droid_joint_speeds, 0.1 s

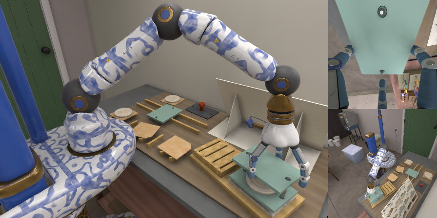R joints 33 49 -39 81 27 52 -32, 351 -500 922, -4 -18 -98, 74 -67 9, 124, tips 0 -74 147, 63 37 147, -55 32 150. Torso joints 539. Base. Camera -169 -596 1360, 61 64 -47, 71 -71 -4

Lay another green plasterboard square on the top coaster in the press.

[0.05, 0.15, 0.10, 0.05, 0.07, -0.21, -0.02, 0.24, 0.000, 0.000, 0.000, 0.000, 0.000, 0.000, 0.000, 0.000, 0.000, 0.000, 0.000, 0.000, 0.00]
